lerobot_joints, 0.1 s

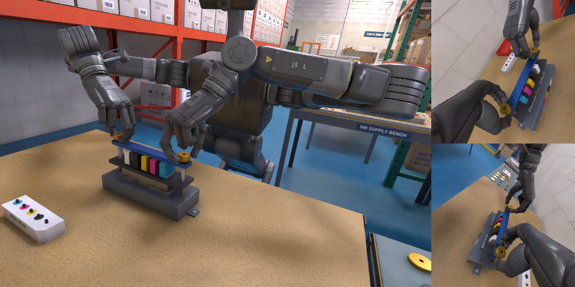R joints 107 46 -82 101 113 -68 -27, 486 -104 941, 0 -1 -100, 15 99 -1, 28, tips 16 25 124, 24 68 125, 6 67 125, -10 42 57, -22 41 51. L joints 115 44 -89 116 80 -68 43, 487 84 942, 0 1 -100, -83 56 1, 27, tips 14 -25 124, 24 -68 125, 6 -68 125, -10 -41 56, -22 -42 51. Torso joints 174. Base. Camera 884 333 1161, -84 -38 -38, -44 89 9
{"right_j1.pos": 106.9, "right_j2.pos": 45.6, "right_j3.pos": -82.2, "right_j4.pos": 100.7, "right_j5.pos": 112.9, "right_j6.pos": -68.3, "right_j7.pos": -26.7, "right_grip.pos": 29, "right_thumb_x.pos": 15.6, "right_thumb_y.pos": 25.1, "right_thumb_z.pos": 124.3, "right_index_x.pos": 24.5, "right_index_y.pos": 67.8, "right_index_z.pos": 125.3, "right_middle_x.pos": 6.2, "right_middle_y.pos": 67.4, "right_middle_z.pos": 124.6, "right_ring_x.pos": -10.0, "right_ring_y.pos": 41.5, "right_ring_z.pos": 57.0, "right_little_x.pos": -21.8, "right_little_y.pos": 41.3, "right_little_z.pos": 51.0, "left_j1.pos": 114.5, "left_j2.pos": 43.8, "left_j3.pos": -88.8, "left_j4.pos": 116.4, "left_j5.pos": 79.9, "left_j6.pos": -67.7, "left_j7.pos": 42.6, "left_grip.pos": 29, "left_thumb_x.pos": 14.3, "left_thumb_y.pos": -25.2, "left_thumb_z.pos": 123.7, "left_index_x.pos": 24.0, "left_index_y.pos": -67.7, "left_index_z.pos": 124.8, "left_middle_x.pos": 5.5, "left_middle_y.pos": -67.7, "left_middle_z.pos": 125.2, "left_ring_x.pos": -9.8, "left_ring_y.pos": -41.1, "left_ring_z.pos": 56.2, "left_little_x.pos": -21.8, "left_little_y.pos": -41.6, "left_little_z.pos": 51.1, "t1.pos": 173.7, "forward.pos": 0.0, "left.pos": 0.0, "turn_left.pos": 0.0}

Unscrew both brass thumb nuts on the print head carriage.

{"right_j1.pos": 113.4, "right_j2.pos": 49.0, "right_j3.pos": -89.1, "right_j4.pos": 111.2, "right_j5.pos": 97.2, "right_j6.pos": -60.4, "right_j7.pos": 7.8, "right_grip.pos": 29, "right_thumb_x.pos": 15.7, "right_thumb_y.pos": 25.7, "right_thumb_z.pos": 123.9, "right_index_x.pos": 24.5, "right_index_y.pos": 68.0, "right_index_z.pos": 125.2, "right_middle_x.pos": 6.2, "right_middle_y.pos": 68.0, "right_middle_z.pos": 124.7, "right_ring_x.pos": -10.0, "right_ring_y.pos": 40.0, "right_ring_z.pos": 61.6, "right_little_x.pos": -21.2, "right_little_y.pos": 39.1, "right_little_z.pos": 55.2, "left_j1.pos": 109.8, "left_j2.pos": 45.3, "left_j3.pos": -84.7, "left_j4.pos": 109.0, "left_j5.pos": 96.7, "left_j6.pos": -62.6, "left_j7.pos": 5.8, "left_grip.pos": 29, "left_thumb_x.pos": 14.2, "left_thumb_y.pos": -25.9, "left_thumb_z.pos": 124.0, "left_index_x.pos": 24.0, "left_index_y.pos": -67.2, "left_index_z.pos": 124.8, "left_middle_x.pos": 5.5, "left_middle_y.pos": -68.0, "left_middle_z.pos": 125.2, "left_ring_x.pos": -9.8, "left_ring_y.pos": -39.5, "left_ring_z.pos": 60.3, "left_little_x.pos": -21.9, "left_little_y.pos": -40.0, "left_little_z.pos": 54.7, "t1.pos": 173.8, "forward.pos": -0.2, "left.pos": -0.2, "turn_left.pos": 0.0}
